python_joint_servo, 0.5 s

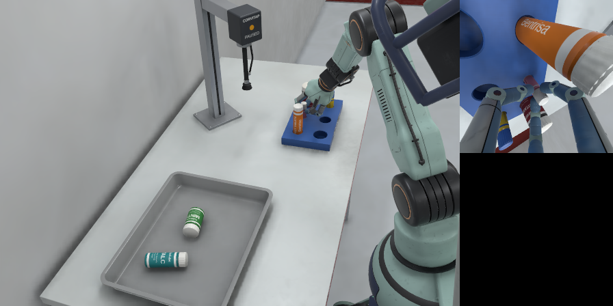R joints 68 31 104 70 26 -88, 276 -544 75, 45 -34 -83, 65 -52 56, 16, tips 0 -13 144, 15 7 145, -16 7 145. Torso joints 235. Camera 176 775 950, 22 -75 -63, -97 -21 -8
arm.servo_j([1.186, 0.533, 1.820, 1.217, 0.450, -1.530])
arm.gripper.move(0.016)
arm.move_thumb(0.000, -0.013, 0.144)
arm.move_index(0.015, 0.007, 0.145)
arm.move_middle(-0.016, 0.007, 0.145)
torso.move(0.235)

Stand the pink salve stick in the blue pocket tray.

arm.servo_j([1.182, 0.556, 1.825, 1.273, 0.438, -1.589])
arm.gripper.move(0.001)
arm.move_thumb(0.000, -0.012, 0.142)
arm.move_index(0.004, 0.005, 0.141)
arm.move_middle(-0.006, 0.005, 0.141)
